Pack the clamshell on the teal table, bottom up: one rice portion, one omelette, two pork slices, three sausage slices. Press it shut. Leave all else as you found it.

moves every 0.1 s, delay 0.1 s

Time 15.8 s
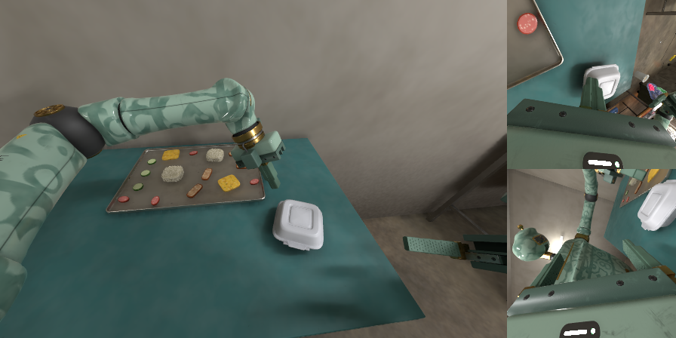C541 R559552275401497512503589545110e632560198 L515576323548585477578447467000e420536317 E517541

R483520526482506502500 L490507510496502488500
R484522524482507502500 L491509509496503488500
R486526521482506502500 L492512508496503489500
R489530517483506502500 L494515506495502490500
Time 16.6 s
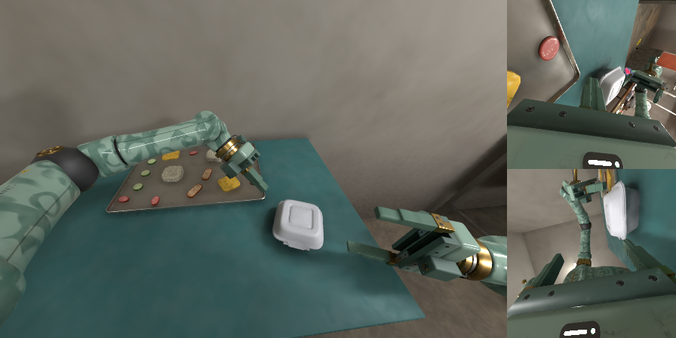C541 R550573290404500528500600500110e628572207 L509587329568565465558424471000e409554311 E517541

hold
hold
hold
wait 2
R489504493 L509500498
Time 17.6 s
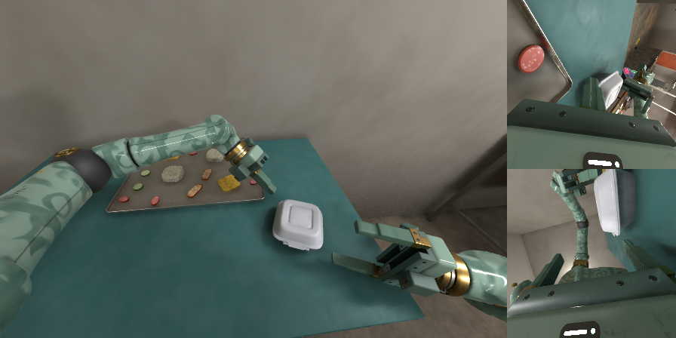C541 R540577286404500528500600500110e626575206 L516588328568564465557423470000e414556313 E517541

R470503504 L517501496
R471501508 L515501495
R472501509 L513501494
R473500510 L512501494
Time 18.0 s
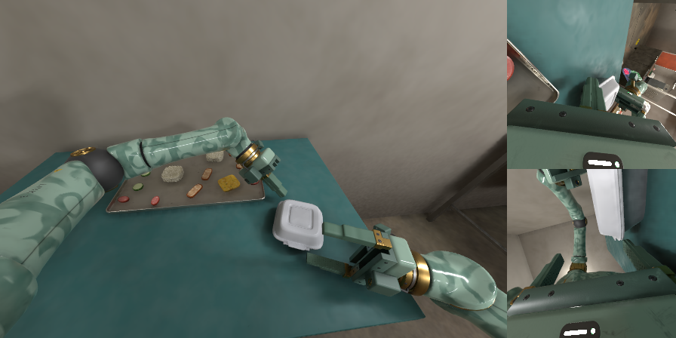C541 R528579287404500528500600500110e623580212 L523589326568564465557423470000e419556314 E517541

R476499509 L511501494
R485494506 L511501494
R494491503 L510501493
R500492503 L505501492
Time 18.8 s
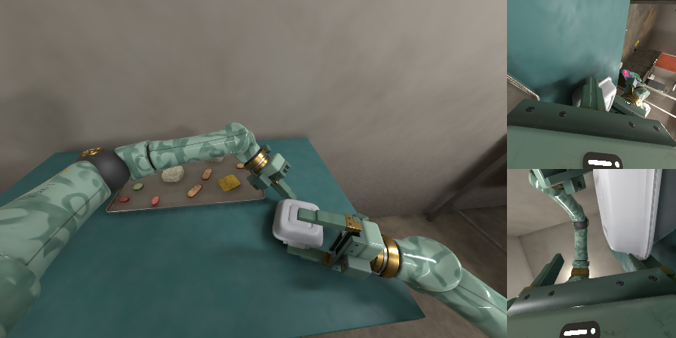C541 R520576292404500527499600497110e620583222 L528590322569565467557424470000e423557315 E517541

L500501487
hold
hold
R504500513503504499500 L500500487
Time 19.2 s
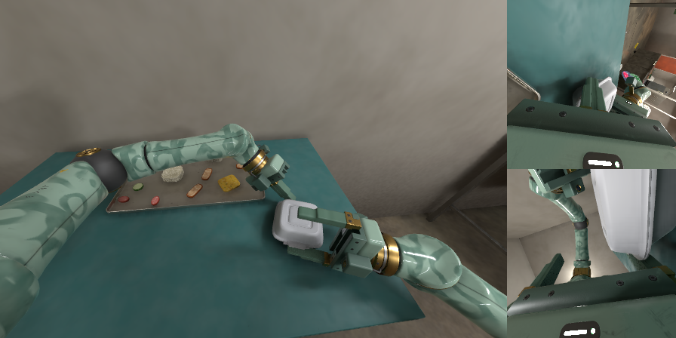C541 R520576292403500526499600494110e620582223 L528590322569565469558424470000e421557315 E517541

R505499517499504500500 L500500485
R506499518497504501500
R500500499502500500500 L500499499500500500500
hold
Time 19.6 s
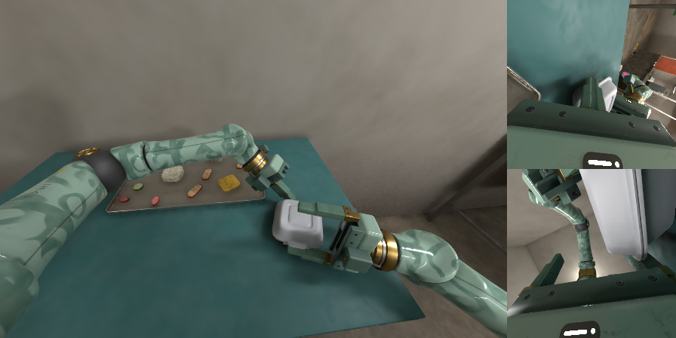C541 R520576293403501525496598483110e620581225 L528590322570565470558424470000e421557315 E517541

hold
L499500499
hold
hold
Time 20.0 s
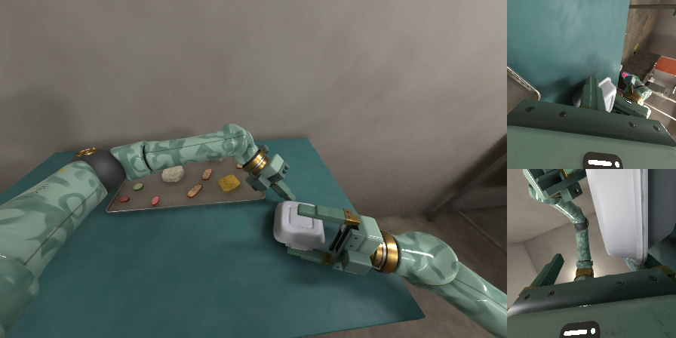C541 R520576293403500525497599489110e620582224 L528590322570565470558424470000e421557315 E517541

R500498501503502499500 L502500496498503500500
R501497503506504498500 L503501494496505500500
R501498503507503498500 L502501494
R502499505507501498500 L500501493
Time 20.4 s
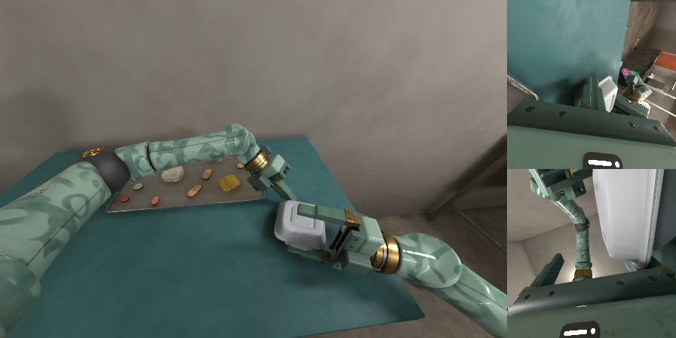C541 R520575293404500528499600494110e620582224 L528590321568564465557423471000e422558315 E517541

hold
L500500492
hold
hold
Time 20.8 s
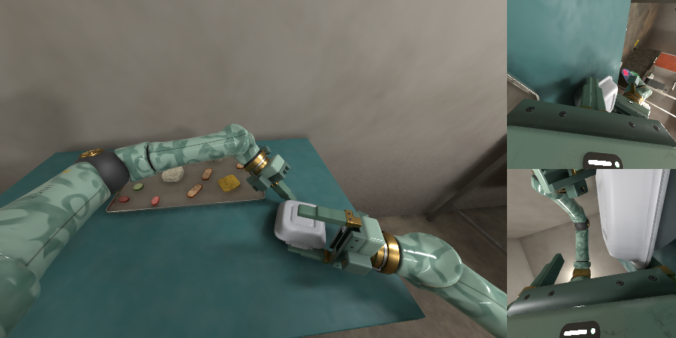C541 R520575293404501527499600496110e620582224 L528590321569564466557423471000e422558315 E517541

R503500510497502501500
R504499514489502503500 L500500491
R504499516486502504500
R504500517486502505500 L500500490
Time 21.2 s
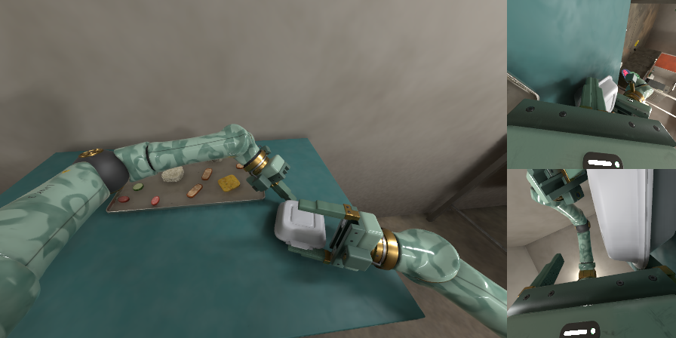C541 R521575295404501527496598482110e620581225 L528590321569564467557423470000e422558315 E517541

R505501517486502504500
R505501516488503503500
R504501512495503502500
R502501507502503500500 L501500491
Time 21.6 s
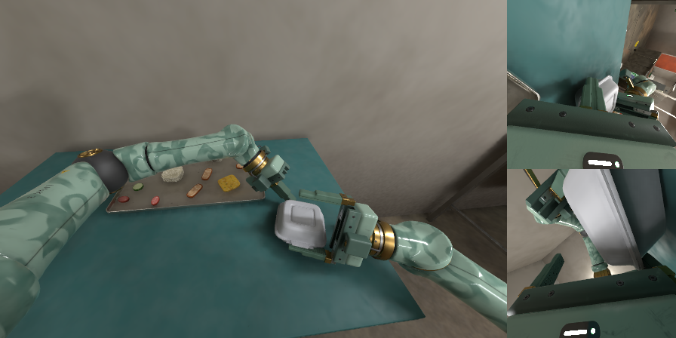C541 R522576298404501526489590458110e620579228 L528590321569565467557424470000e422558315 E517541

hold
L501500492
hold
hold
R500500500511502497500 L502500495
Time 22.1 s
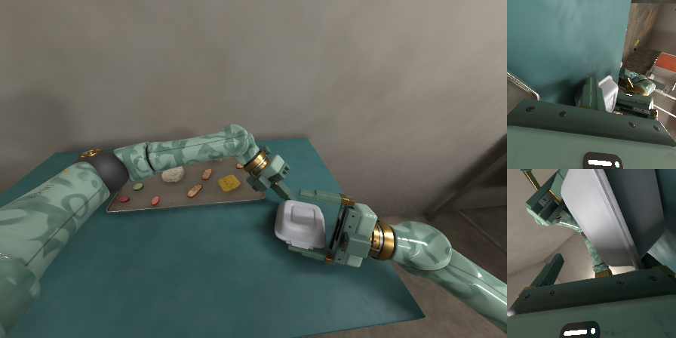C541 R522576298404501527489590458110e620580228 L528590321569564466557423470000e422558315 E517541

R498501493518502495500 L502500497
R497503488521502495500 L502500499
R496504485521501495500 L502500501
R495505482520501494500 L501500503
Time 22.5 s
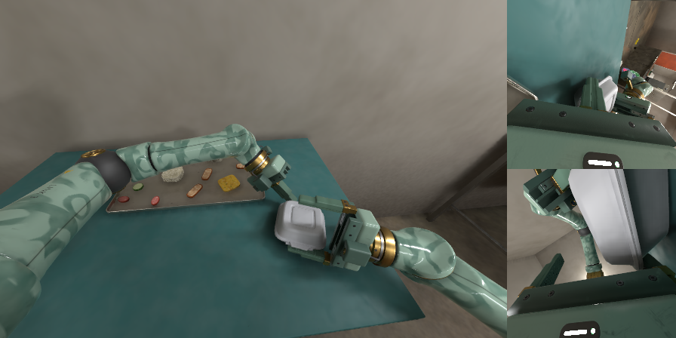C541 R521576296404500528493597475110e620581225 L529590321568564465557423471000e423558315 E517541

R494504482518500495500 L500499503
R496503487512500497500 L500499501
R498502492506500498500
R499501496
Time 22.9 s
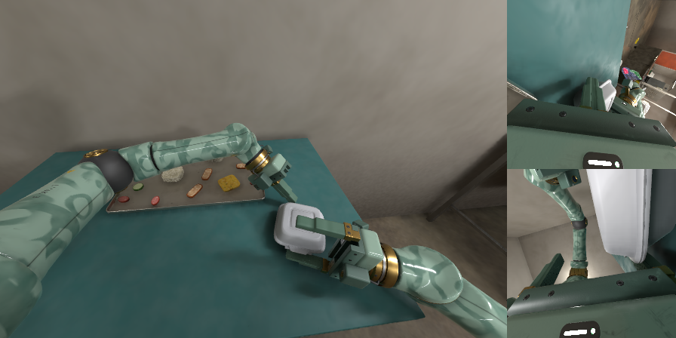C541 R519578289404500529500600499110e620583220 L529590322568564464557423471000e424558315 E517541

hold
hold
hold
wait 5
R501496500 L500499499
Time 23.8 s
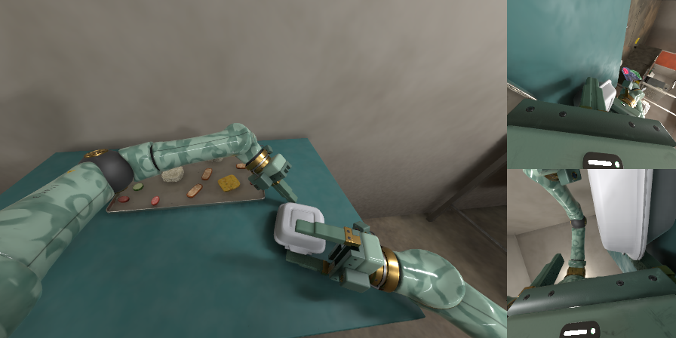C541 R519579288404500529501600501110e620583219 L529590322568564464557423471000e424558315 E517541

R502494499500499500500 L500499498500499500500
R503493499 L501499497
R503493500500499500500 L501500496500499500500
R503495503500499500500 L500500494
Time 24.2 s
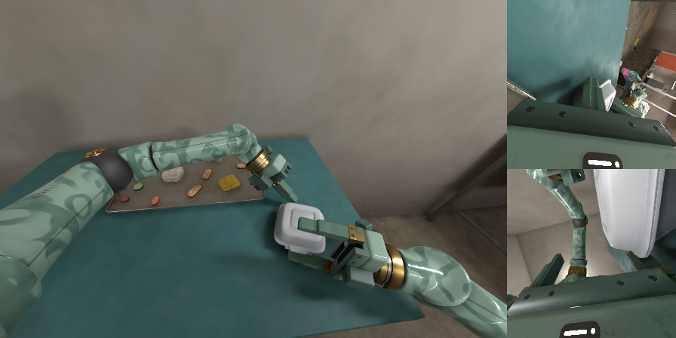C541 R520577288404500528501600501110e621582219 L529590322568564465557423471000e424558315 E517541

R502497506 L498499491
R502498508 L497499490
R502499509 L498499488
R503499510 L499500488
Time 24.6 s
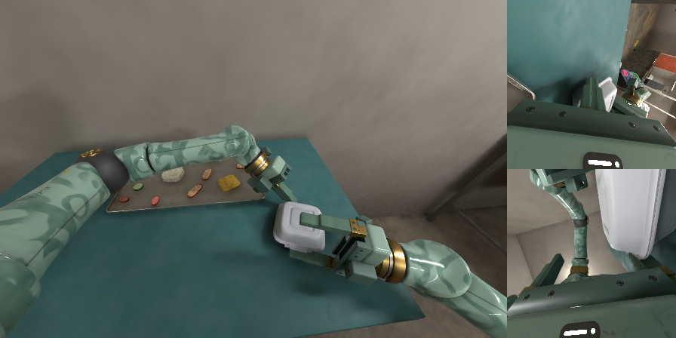C541 R520575289403501526500600498110e621582221 L529590320569564467558423472000e422558315 E517541

hold
hold
L501500488
R502499509505503499500
R503499512501503500500 L501500488
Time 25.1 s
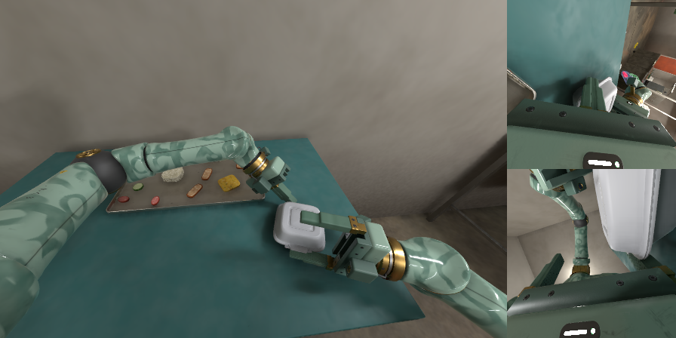C541 R520575290403501525499600495110e621581222 L528590320570565468558424471000e421558315 E517541

R504499515496503502500 L501500487
R504499518491503503500
R504499519489503503500 L501500486
R505500519489503503500
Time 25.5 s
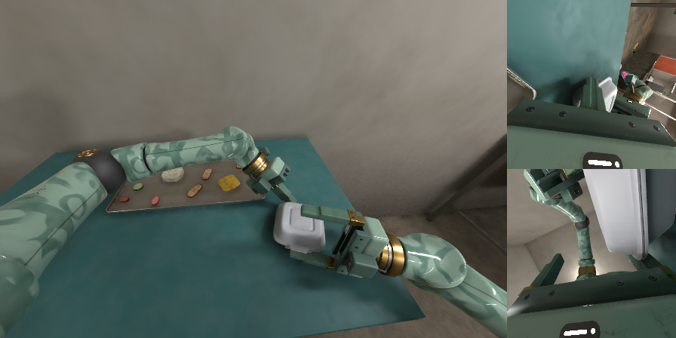C541 R521575292403500524496598481110e621581223 L528590320570565469558424472000e421558315 E517541

R505500518490503503500 L501500487
R503501515496504501500 L501500488
R502501510 L502500489
L502500489
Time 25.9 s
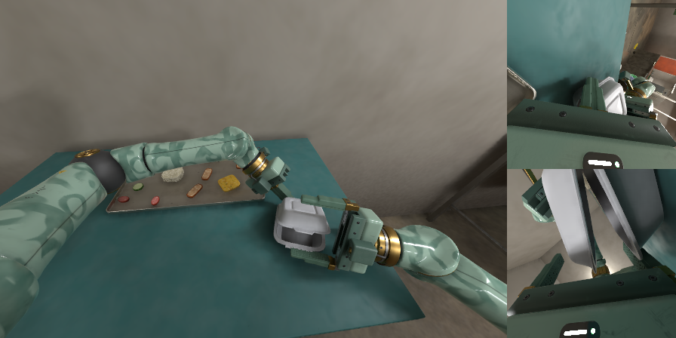C541 R522576295403501524491591459110e621579226 L528590320570565469558424472000e420558314 E517541

R502499508507503499500
hold
hold
R501501504510503498500 L502500491
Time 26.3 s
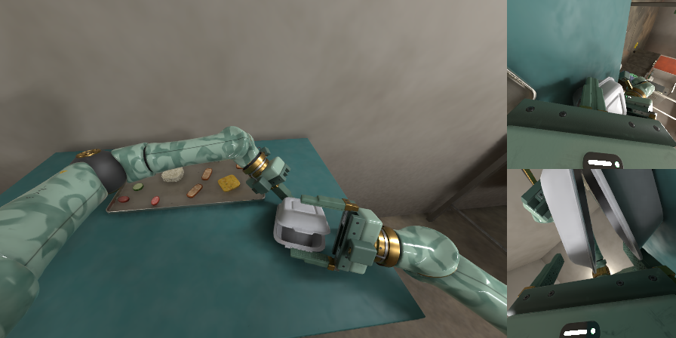C541 R522576295403501524490591459110e621579226 L528590320569565468558424471000e421558315 E517541

R500502501514503497500 L502500493
R499502497517503496500 L503500496
R498502495517502496500 L502500501
R497502492516502496500 L499500513
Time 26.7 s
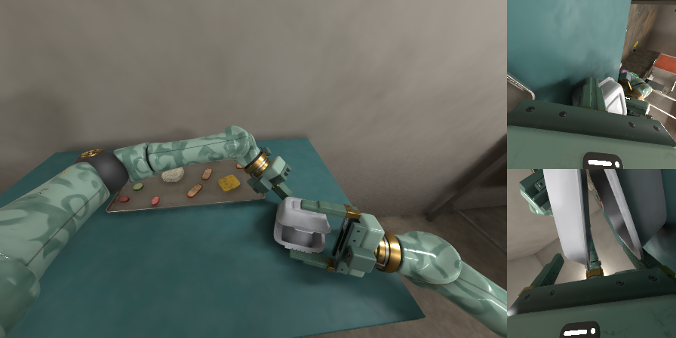C541 R521577293404501526493596472110e621580224 L529590320569564467557423472000e422558315 E517541

R497502490514501497500 L494500527
R497502490513500497500 L482497534
R498502491512500497500 L470492534
R500502491510500497500 L461484527
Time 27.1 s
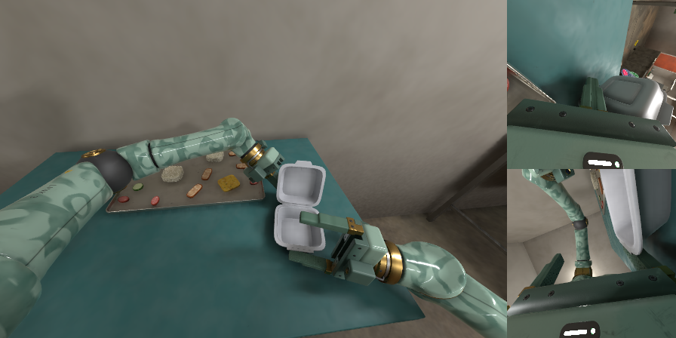C541 R520578289404500527498600491110e620582220 L524590331569564465557423471000e423558315 E517541

R506501492508500498500 L460478519500499501500
R518499490 L465481517501497506500
R530497487502500500500 L472487519502495511500
R541496487 L474492522503493514500
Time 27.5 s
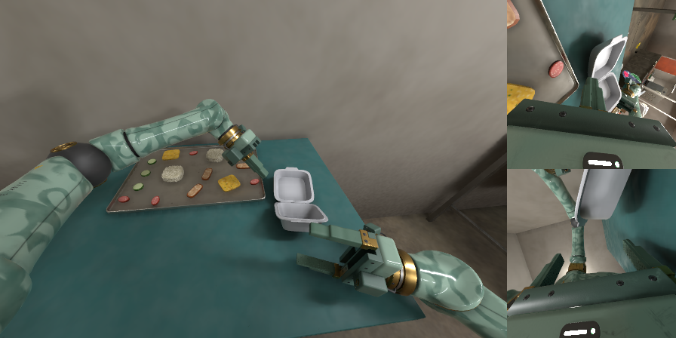C541 R526578286404500527500600501110e622582215 L509582340566567468562426473000e415553314 E517541

R546495489500500500500 L472494525504492516500
R548493494 L470496526504491516500
R547492498 L470498526504491516540e501478502
R540493501 L470501526503492516540
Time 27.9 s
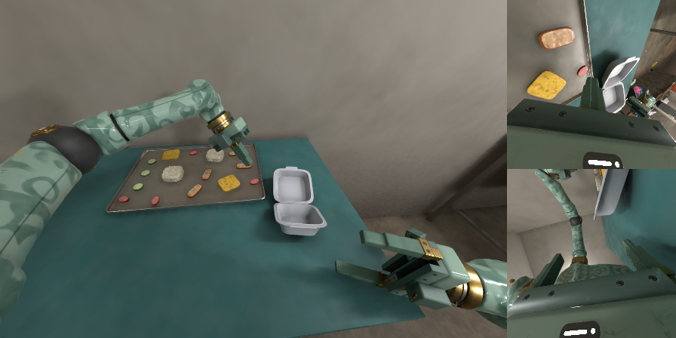C541 R545576282404501527501600501110e627573202 L497580351553582479579443478000e414544314 E517541

R531494501 L470503526503492516540
R517496501 L469505526504492516540
R506498500 L469504526504492516535
L469503525504492516500
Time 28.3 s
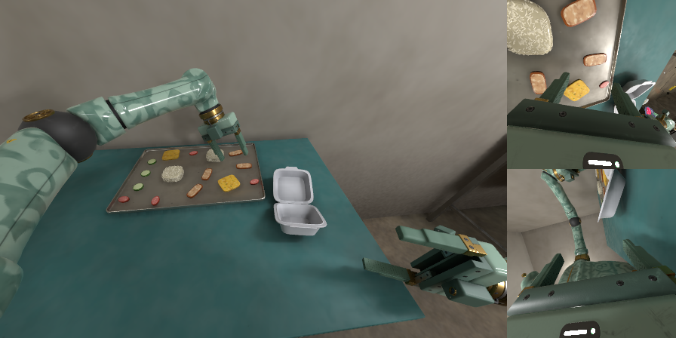C541 R556574282404500527501600501110e629567198 L484582362535593488592464486084e415538315 E517541

L469503525504491517500
L469503525504491517500
L470502524504492516500
L473502521503493513500
